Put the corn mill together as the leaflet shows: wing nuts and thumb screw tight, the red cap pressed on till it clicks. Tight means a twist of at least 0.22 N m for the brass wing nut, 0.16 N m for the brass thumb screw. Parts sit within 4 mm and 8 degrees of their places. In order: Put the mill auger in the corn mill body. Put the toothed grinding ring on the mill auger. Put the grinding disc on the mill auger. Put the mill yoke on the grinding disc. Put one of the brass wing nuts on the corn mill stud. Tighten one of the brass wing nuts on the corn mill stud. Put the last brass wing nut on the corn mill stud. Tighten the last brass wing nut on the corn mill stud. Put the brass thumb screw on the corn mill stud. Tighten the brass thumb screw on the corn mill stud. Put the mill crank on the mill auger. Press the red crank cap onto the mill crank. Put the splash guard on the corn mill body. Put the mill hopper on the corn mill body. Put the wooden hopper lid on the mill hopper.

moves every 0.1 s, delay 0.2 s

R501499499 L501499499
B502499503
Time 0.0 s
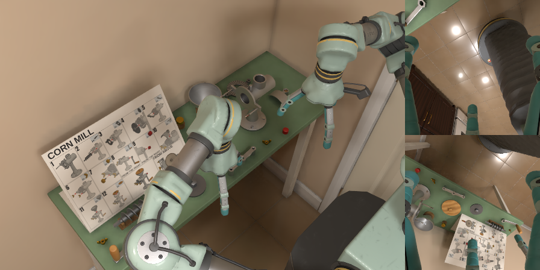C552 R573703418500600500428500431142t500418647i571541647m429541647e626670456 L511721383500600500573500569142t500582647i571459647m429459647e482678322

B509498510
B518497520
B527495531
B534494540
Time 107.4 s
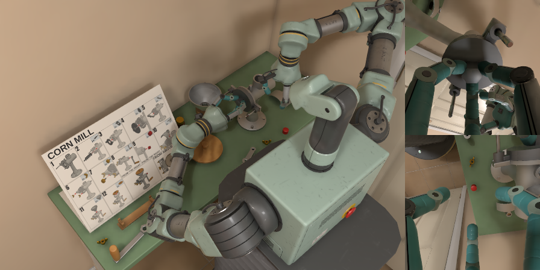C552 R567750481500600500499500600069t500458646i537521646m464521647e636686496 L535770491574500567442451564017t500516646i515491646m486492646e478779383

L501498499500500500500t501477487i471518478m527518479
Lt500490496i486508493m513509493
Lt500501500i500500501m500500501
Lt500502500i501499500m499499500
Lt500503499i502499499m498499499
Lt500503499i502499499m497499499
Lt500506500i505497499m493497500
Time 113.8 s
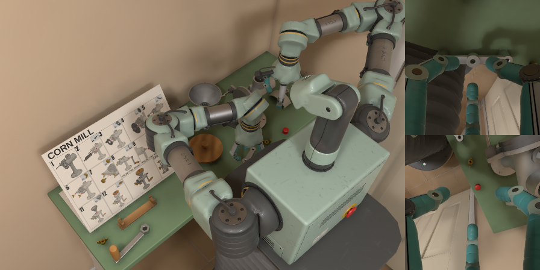C552 R567750481500600500521500598069t500458646i537521646m464521647e635686497 L540793454500600500500500600042t500529647i525486647m475485647e478728423

L500518499
L500512499
hold
hold
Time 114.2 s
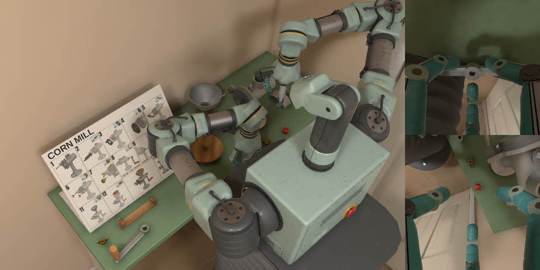C552 R567750481500600500521501598069t500458646i537521646m464521647e635686497 L540801454500600500500500600042t500529647i525486647m475485647e479733422

hold
Lt500496500i495502500m504503500
Lt500495500i495503500m505503500
Lt500495500i495503500m505503500
Lt500495500i495503500m505503500
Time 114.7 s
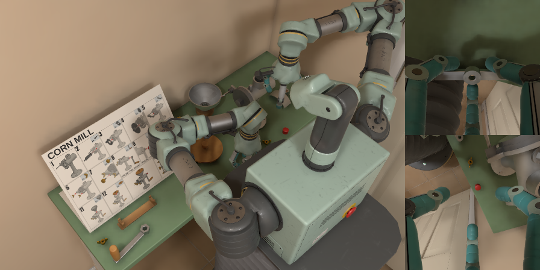C552 R567750481500600500521501598069t500458646i537521646m464521647e635686497 L540802454500600500500500600037t500526647i523487647m476487647e479733422

Lt500495500i494503500m505503500
Lt500495500i494503500m506503500
Lt500494500i499500499m501500499
Lt500494500
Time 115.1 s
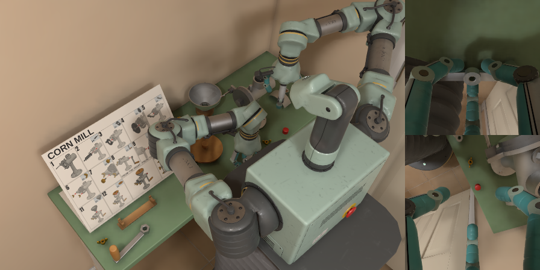C552 R567750481500600500521501598069t500458646i537521646m464521647e635686497 L540802454500600500500500600027t500521647i518490648m481489648e478733422

Lt500493499
Lt500494497i491505497m510507496
Lt500484491i478513488m524515487
Lt500475484i468518477m535522474
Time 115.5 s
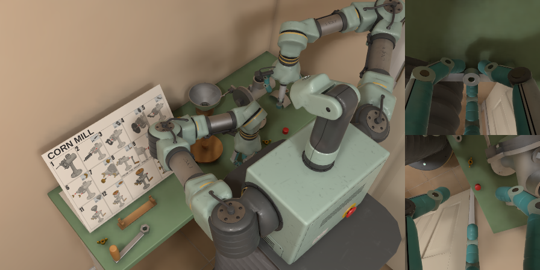C552 R567750481500600499521501598069t500458646i537521646m464521647e635686497 L540802454500600500500500600024t500516648i517490647m480487647e479733422

Lt500474483i469514476m538523469
Li471510479
Lt500477485i471509479m537524469
Li470508478m535525470
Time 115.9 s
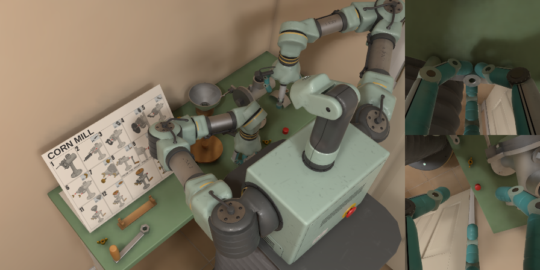C552 R567750481500600499521501598069t500458646i537521646m464521647e635686497 L540802454500600500500500600014t500512645i511498644m483488647e479733422

hold
Li469507479m534526471
L500496499
L500487499
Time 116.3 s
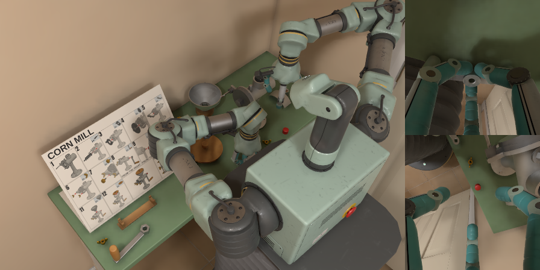C552 R567750481500600500521501598069t500458646i537521646m464521647e635686497 L540802454500600500500500600014t500512644i511498644m482488647e479733422

L500477499i470507479
L499469499
L498467500t499478486i471507480m538522469
L496469502502503498500
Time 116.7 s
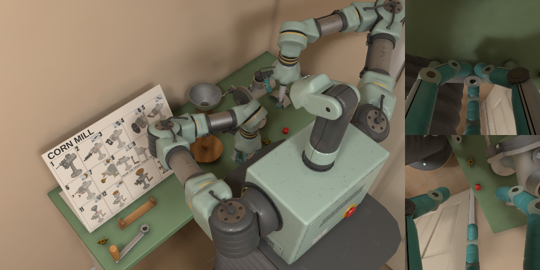C552 R567750481500600499521501598069t500458646i537521646m464521647e635686497 L540798454500600500500500600014t500511644i509495643m479491648e478729423

L495474504505508496500t499480487i475510481m542519468
L494480505509514492500t499481488m544517468
L493485505512518490500t498482489i478513482
L492488505514521489500t498483489m546516467
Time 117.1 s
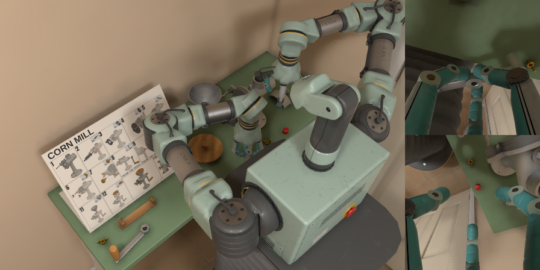C552 R567750481500600499521501598069t500458646i537521646m464521647e635686497 L539788455503600504505496600014t500509643i505491643m475494648e473723422

L491490506516522489500t498483489m546516467
L491490507517522489500t498483490i478513483m546516467
L491491507518522490500t498483490
L491491507519521491500t497483489
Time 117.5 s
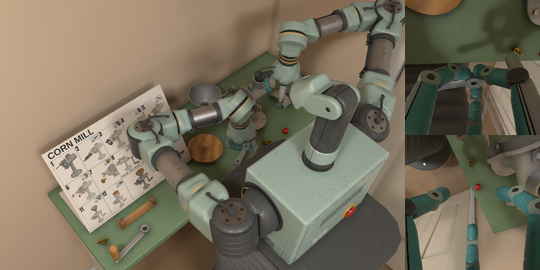C552 R567750481500600499521501598069t500458646i537521646m464521647e635686497 L537784458519597518529477593014t500510643i506492643m476492648e463726413

L491492508520520492500t497483489m543519466
L491492508521520493500t497483489i473509481m541521466
L491492508522519494500t497483489i472507481m539524466
L490492508522518495500t498482489i470505481m537527467
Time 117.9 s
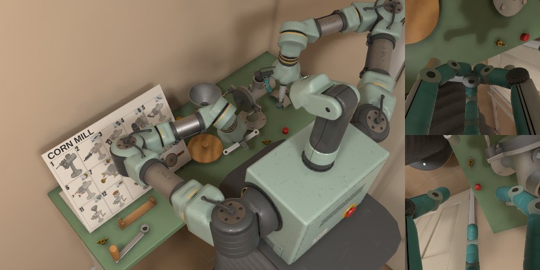C552 R567750481500600499521501598069t500458646i537521646m464521647e635686497 L534781462536588532547453575014t500510644i511497644m483485647e454731403

L490492508523517495500t498482489i470503481m535528468
L490492508524517496500t498482489i469502481m534529468
L491493508525516497500t498483489i469501481m533529468
L491492508525515497500t498483489
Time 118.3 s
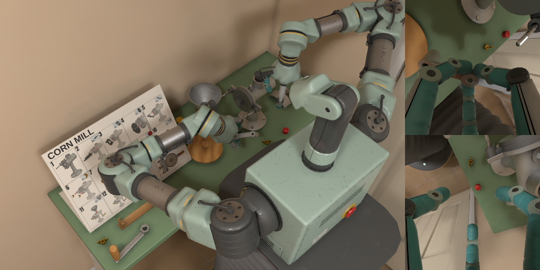C552 R567750481500600499521501598069t500458646i537521646m464521647e635686497 L531778466550574545558433547014t500511644i512498644m485484646e448737393

L491492509526514498500t498483489i469500481m534529468
L491492508527513498500t498482490i469500482
L491493508527512499500t498482490
L492493508528511499500t498483490i471502482
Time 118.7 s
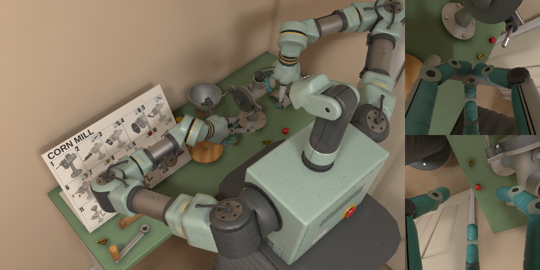C552 R567750481500600500521501598069t500458646i537521646m464521647e635686497 L528776470561557555561422513014t500511644i511496644m482488647e445741384

L492492509528509499500t498483490i474504483m541523466
L492493509527508500500t497485490i477506484m544519466e504520487
L492493508526506501500t497486492i480508486m546516466e513537484
L493492508527505501500t496488493i483510488m548513466
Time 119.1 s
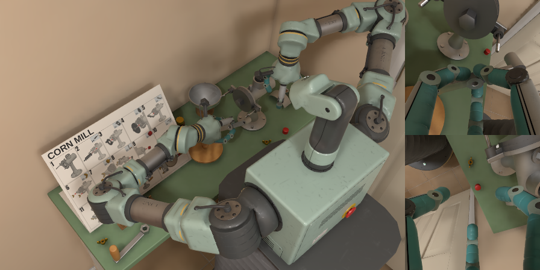C552 R567750481500600500521501598069t500458646i537521646m464521647e635686497 L526773473570536562559423478015t500509643i503490642m473496647e444745379

L494492507528505500500t496489493i483512487m549513465
L494492507526504500500t496488493m549512465
L494494505523502501500t496488494m549512465
L496495504517501501500t496488493i482511486
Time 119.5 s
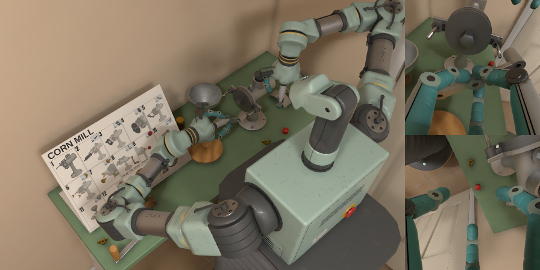C552 R567750481500600499521501598069t500458646i537521646m464521647e635686497 L523771477574516566558435451015t500509643i503490642m473496647e453763373

L497496502512500501500t496487492m548514464
L498496501509500500500t496486492i478509485
L499497500508500500500t496486491i476507484
L499497500t497485491i473505483m541522465
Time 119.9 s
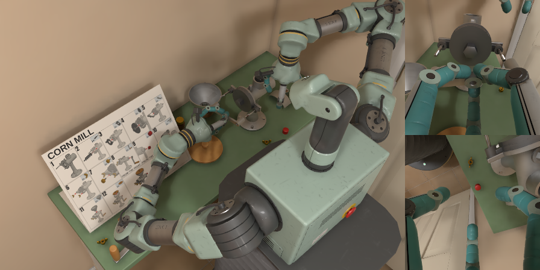C552 R567750481500600499521501598069t500458646i537521646m464521647e635686497 L521769479575504566557446438014t500510644i509494644m480488647e460771371

L500498500503500500500t497485491i472502483m538525466
Lt497485491i470500483m536527467
Lt497485492i470498484m534529468
Lt497485492i470497484m534530468
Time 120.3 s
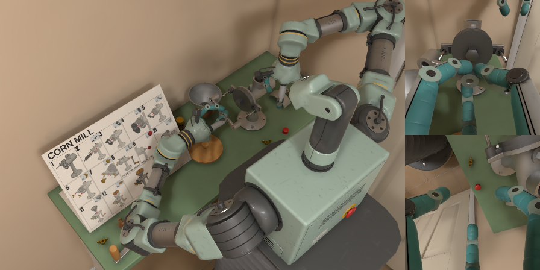C552 R567750481500600500521501598069t500458646i537521646m464521647e635686497 L521769479575499566557450435014t500510644i512498644m487482645e462773371

Lt497485491i470496484
L501497499497500498500t497485491m534530467
L501497499493500495500t497484490
L502497500489500491500t497484490m535529467
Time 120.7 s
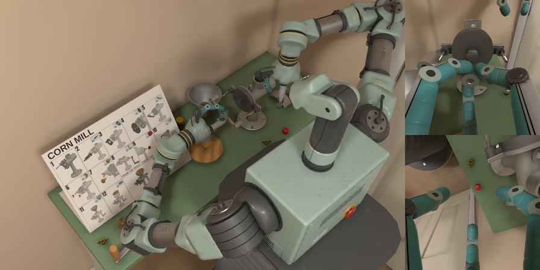C552 R567750481500600499521501598069t500458646i537521646m464521647e635686497 L521769479575499567557450435014t500511645i512497644m485484645e462773371

L503497500486499488500t497484490
L504496500485499487500t497484490
L503496500485499487500t497484491
L503497500488500489500t497485491i475502485m542523465
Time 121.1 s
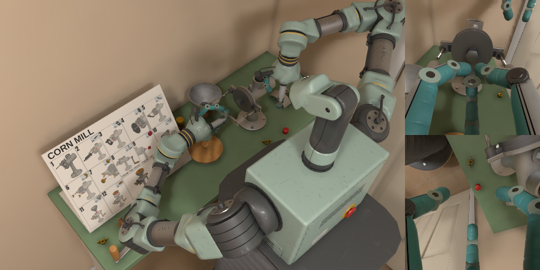C552 R567750481500600499521501598069t500458646i537521646m464521647e635686497 L522768480574500567551435444014t500511644i509494644m479489647e460771372

L502497500491500492500t497486492i478504487m544520465
L502498499495500495500t497487492i481506487m547517464
Lt497488493i482508488
Lt496488493m548514464
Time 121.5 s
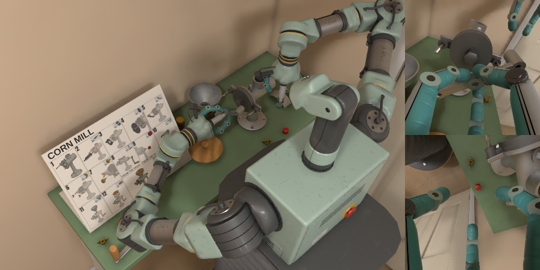C552 R567750481500600500521501598069t500458646i537521646m464521647e635686497 L523768480574501567542422454015t500509643i503490642m473496647e459770373

Lt496488493i482509488m549514464
Lt496488493i482509487m549514464
Lt496489493m548514464
L499498498t497492495i484506490m543513471
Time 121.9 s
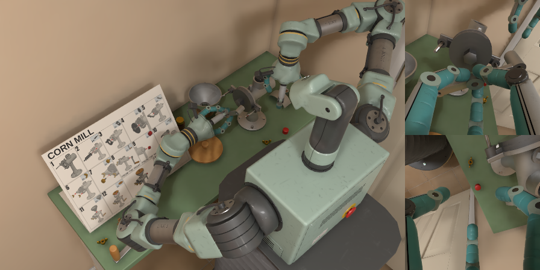C552 R567750481500600500521501598069t500458646i537521646m464521647e635686497 L523768480574501567541421455014t500509643i504491643m475493647e460770373

Lt497493496i485503491m539513475
L498498497t498493497i485501493m534514479
L498498497t498494497i485500493m531515481
L498498496t498495498m529516483
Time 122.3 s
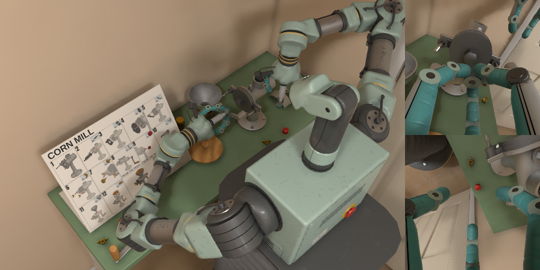C552 R567750481500600499521501598069t500458646i537521646m464521647e635686497 L523768480574501567542421455015t500510644i510494644m480487647e459770373

Lt498495498i486499494m528515484
L499498497t498495497m527515484
Lt498495497i487499494m527514485
Lt498495497m526514485
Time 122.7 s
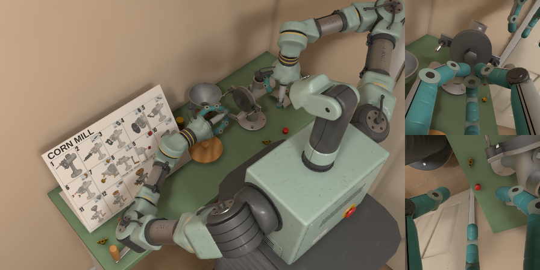C552 R567750481500600500521501598069t500458646i537521646m464521647e635686497 L522768480574501567542421455015t500511645i510494644m480487647e459770372

Lt498496498
Lt498496498i488499495
Lt498496498m526514486
L501498499502500503500t498496498
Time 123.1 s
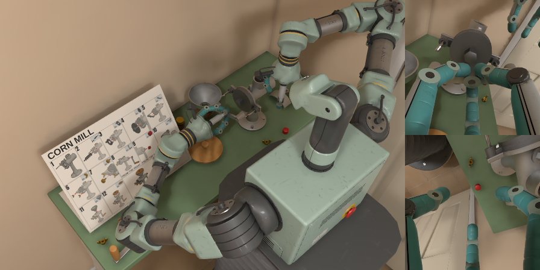C552 R567750481500600499521501598069t500458646i537521646m464521647e635686497 L522768480574501567542421455015t500511644i510494644m479488647e459770372

L501498499506500508500t498496498
L502497500509500512500t498496498
L502498500510499514500t498496498i488498495
L502497501511500514500t498496498m526514486
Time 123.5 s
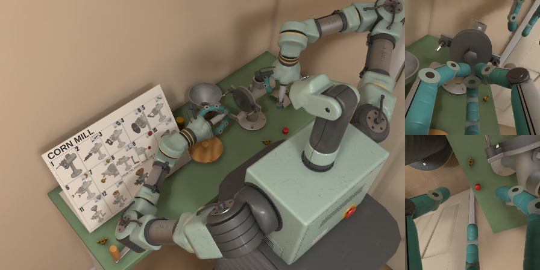C552 R567750481500600500521501598069t500458646i537521646m464521647e635686497 L522768480574502567546425452015t500511644i510494644m479488647e458769373

L502497500511500514500t498496498
L501497500510500513500t498496498
L501498500508500511500t498496498
L501498500506500507500t498496498
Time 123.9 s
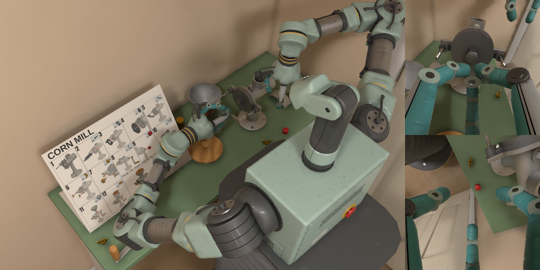C552 R567750481500600499521501598069t500458646i537521646m464521647e635686497 L523768480573506568557441443015t500511644i510494644m479488647e457767374

L501498499t498496498
Lt498496498
Lt498495498
Lt498495498m526514486
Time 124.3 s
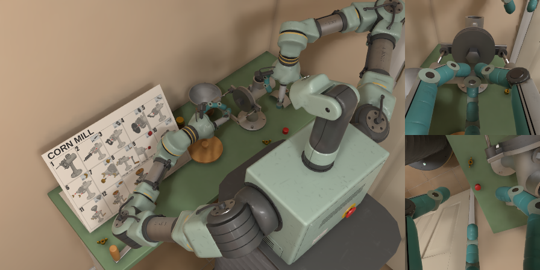C552 R567750481500600499521501598069t500458646i537521646m464521647e635686497 L523768481573507568562450440015t500511644i510494644m479488647e457767374

Lt498495498
L500498499500500501500t498495498
L501498500t498495498
L502497501501501502500t498495498
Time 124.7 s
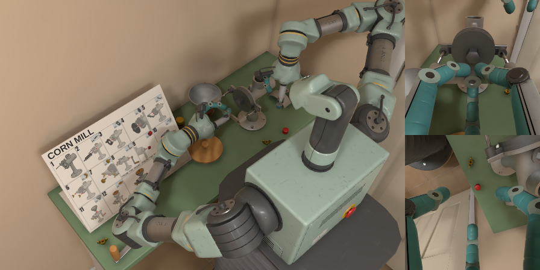C552 R567750481500600500521501598069t500458646i537521646m464521647e635686497 L523768481573507568562450440015t500511645i510494644m479488647e457767374

L504498502t498495497
L505498503t498495497
L506498503t498495497
L505498503t498496498
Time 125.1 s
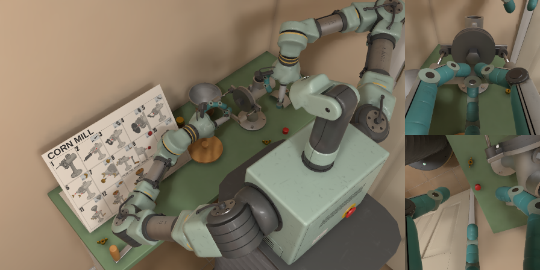C552 R567750481500600500521501598069t500458646i537521646m464521647e635686497 L524768482573508568562451439015t500511645i509493644m479488647e457766376

L505498503t498495498
L505498503t498495498i489498496
L506498503t498495497
L506498503t498495497
